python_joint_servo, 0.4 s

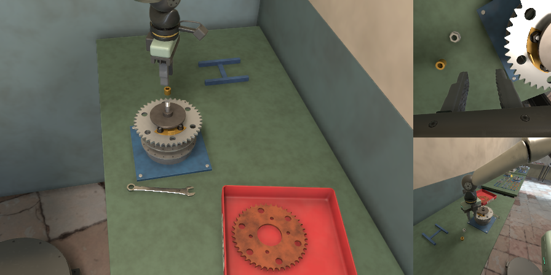R joints 1 37 23 88 -16 58 48, 592 141 145, 0 0 -100, -38 -93 0, 35. Torso joints 536. Camera 487 -669 777, 18 66 -73, 97 -22 4
arm.servo_j([0.020, 0.646, 0.396, 1.539, -0.277, 1.017, 0.837])
arm.gripper.move(0.035)
torso.move(0.536)

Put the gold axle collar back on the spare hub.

arm.servo_j([-0.131, 0.844, 0.402, 1.433, -0.370, 0.936, 0.787])
